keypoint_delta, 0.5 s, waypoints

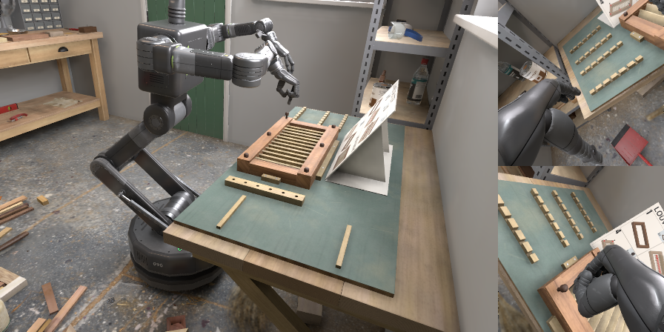R 187 417 1380, 2 99 -12, 100 -2 3, 0, tips 26 47 83, 17 52 126, 6 44 79, -10 40 73, -23 38 67. L 168 360 1702, 0 100 -1, -91 0 42, 96, tips 15 13 123, 21 -105 124, 4 -106 125, -12 -106 122, -28 -104 102. Base. Camera 1333, 2 47 88, 100 -5 0

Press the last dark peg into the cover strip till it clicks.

R498505495503501508503500508t495497498i501496498m500499496r500500494l501500493 L500500500t500500500i500500500m500500500r500500500l500500500 B500500500
